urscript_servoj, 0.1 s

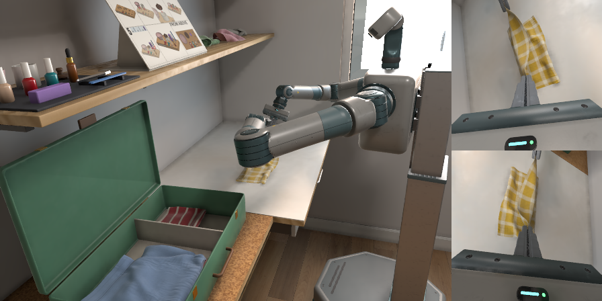R joints 65 43 -67 109 -98 66 -45, 612 -88 110, 17 56 -81, 93 18 31, 2. L joints 80 58 -92 127 68 -51 159, 564 168 109, 35 -46 -82, -92 -2 -39, 2. Torso joints 685. Base. Camera -126 1422 738, 51 -77 -38, -85 -52 -7
servoj([1.1287, 0.7460, -1.1641, 1.9079, -1.7143, 1.1546, -0.7931]) # right
rq_move(251) # right
servoj([1.4049, 1.0190, -1.6040, 2.2137, 1.1787, -0.8964, 2.7810]) # left
rq_move(251) # left
set_torso([0.685])
set_base([0.000, 0.000, 0.0000])

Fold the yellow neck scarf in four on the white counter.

servoj([1.0609, 0.8013, -1.1715, 2.0217, -1.8383, 1.0745, -0.7534]) # right
rq_move(252) # right
servoj([1.3267, 1.0368, -1.6070, 2.3216, 0.9287, -0.9125, 2.9124]) # left
rq_move(255) # left
set_base([0.000, 0.000, 0.0001])
